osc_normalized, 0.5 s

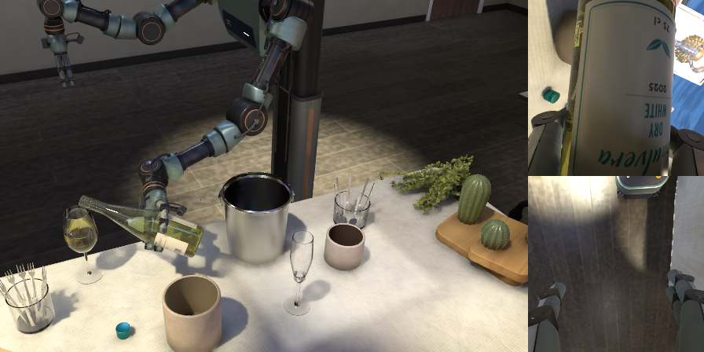R 657 -236 1044, 0 0 -100, 0 100 0, 126, tips 0 -75 146, 12 74 147, -12 74 147. L 602 559 924, 26 96 -12, -33 20 92, 42, tips 0 34 144, 12 -27 145, -12 -24 145. Camera 838 1494 1717, -40 -73 -55, -88 47 3

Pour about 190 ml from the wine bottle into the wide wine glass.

[0.000, 0.000, 0.000, 0.000, 0.000, 0.000, -1.00, 0.000, 0.000, 0.000, 0.000, 0.000, 0.000, 0.000, 0.000, 0.000, 0.000, 0.000, 0.000, 0.000, 0.000, 0.000, 0.57, 0.000, 0.000, 0.000, 0.000, 0.000, 0.000, 0.000, 0.000, 0.000]
